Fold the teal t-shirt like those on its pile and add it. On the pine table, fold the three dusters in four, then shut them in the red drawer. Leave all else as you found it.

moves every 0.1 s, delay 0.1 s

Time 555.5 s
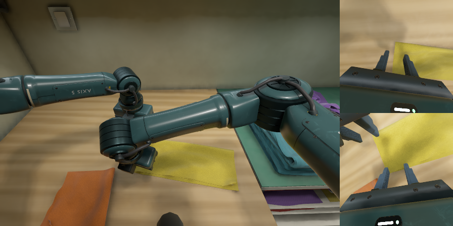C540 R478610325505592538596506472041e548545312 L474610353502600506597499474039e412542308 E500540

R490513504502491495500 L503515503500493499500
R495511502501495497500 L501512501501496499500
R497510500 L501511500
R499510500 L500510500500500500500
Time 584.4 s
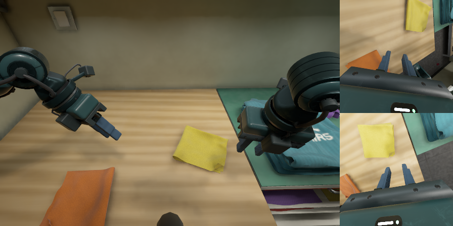C540 R548580313495597525598509483032e622529278 L465579324547588508577463448032e378541278 E500540

B480478501
B476473501
L501500500 B472469500
B470467500
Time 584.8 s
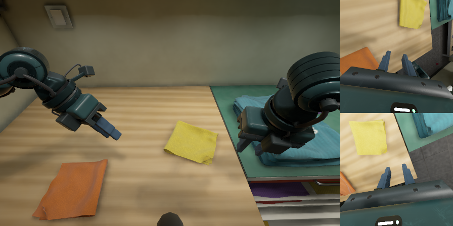C540 R548580313495597525598509483032e622529278 L465579324547588508577463448032e378541278 E500540

B470467501
B471468501
B473470501
B477474500
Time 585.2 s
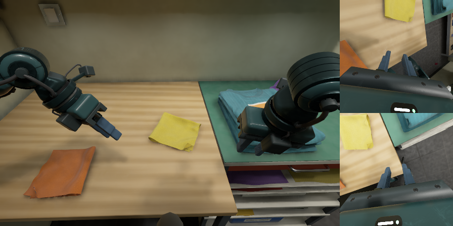C540 R548580313495597525598509483032e622529278 L465579324547588508577464448032e378541278 E500540

B481480500
B487486500
B493492501
B498497500
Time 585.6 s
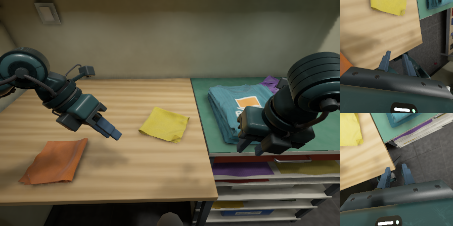C540 R548580313495597526598510483032e622529279 L465579324547588508577464448032e378541278 E500540

B500496500
B500491500
B500486500
B500481500
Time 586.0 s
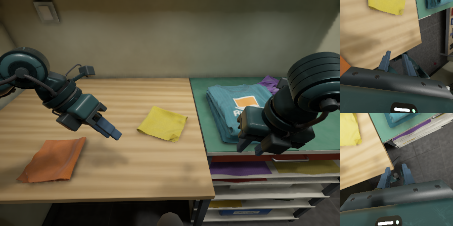C540 R548580313495597525598509483032e622529278 L465579324547588508577463448032e378541278 E500540

B500476500
B500472500
B500470500
B500468500
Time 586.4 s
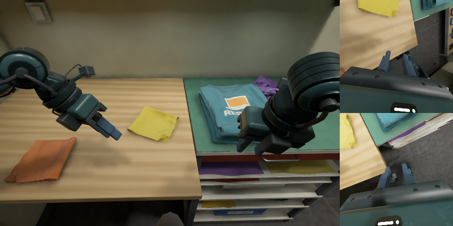C540 R548580313495597525598509483032e622529278 L465579324547588508577464448032e378541278 E500540

B500466501
B500465501
B500464500
B500465500
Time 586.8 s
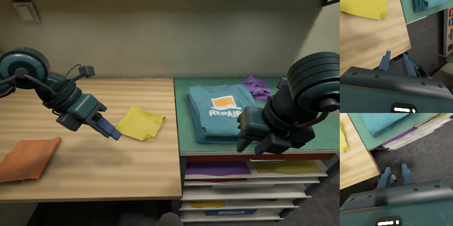C540 R548580313495597525598509483032e622529278 L465579324547588508577464448032e378541278 E500540

B500465500
B500468500
B500470500
B500473500
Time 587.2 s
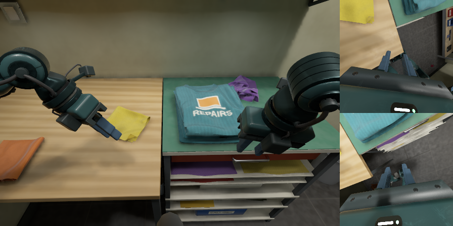C540 R548580313495597525598510483032e622529278 L465579324547588508577464448032e378541278 E500540

B500477500
B500481500
B500486500
B500490500
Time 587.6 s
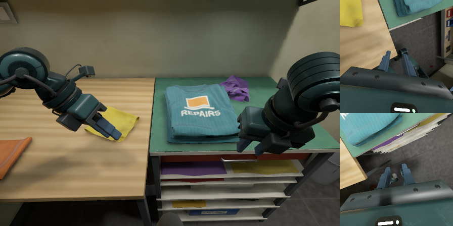C540 R548580313495597525598510483032e622529278 L465579324547588508577464448032e378541278 E500540

hold
B501498500
B503496500
B505491500
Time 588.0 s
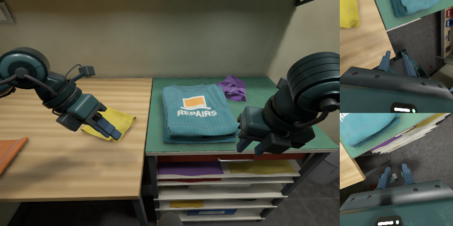C540 R548580313495597525598509483032e622529278 L465579324547588508577464448032e378541278 E500540

B508486500
B511481500
B513478500
B515475500
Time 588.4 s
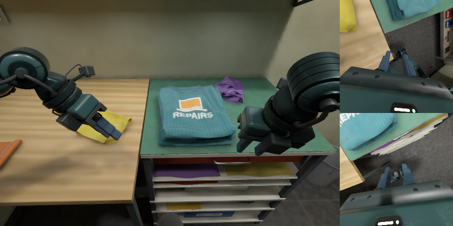C540 R548580313495597525598509483032e622529279 L465579324547588508577464448032e378541278 E500540

B517472500
B519469500
B520467500
B521466500
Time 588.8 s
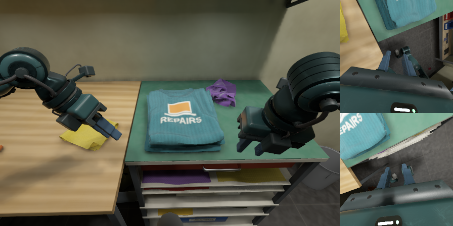C540 R548580313495597525598509483032e622529278 L465579324547588508577464448032e378541278 E500540

B522464500
B522463500
B522463500
B521464500
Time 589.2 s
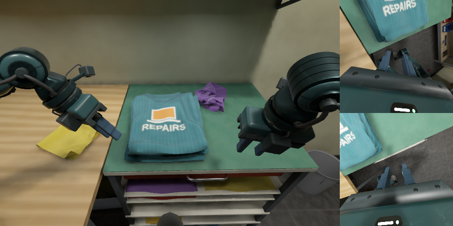C540 R548580313495597525598509483032e622529278 L465579324547588508577464448032e378541278 E500540

B521464500
B521466500
B520469500
B518471500
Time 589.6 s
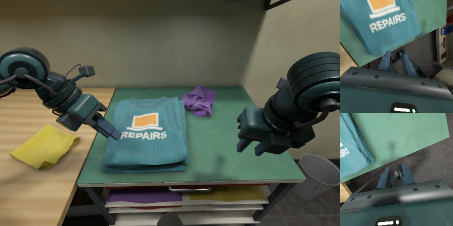C540 R548580313495597525598510483032e622529278 L465579324547588508577464448032e378541278 E500540

B516473500
B514476500
B512480500
B510484500
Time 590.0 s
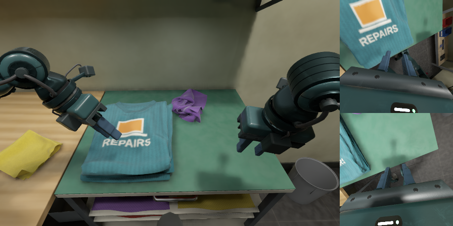C540 R548580313495597525598510483032e622529278 L465579324547588508577464448032e378541278 E500540

B507488500
B505492500
hold
hold
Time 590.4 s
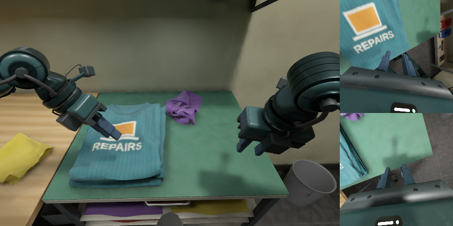C540 R548580313495597525598510483032e622529278 L465579324547588508577464448032e378541278 E500540

hold
R500500500
hold
hold
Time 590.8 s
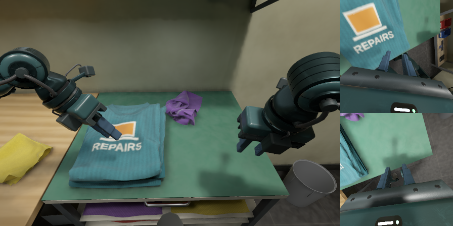C540 R548580313495597525598509483032e622529278 L465579324547588508577464448032e378541278 E500540

hold
R499501507
R497503516501501499500
R494506529502502498500
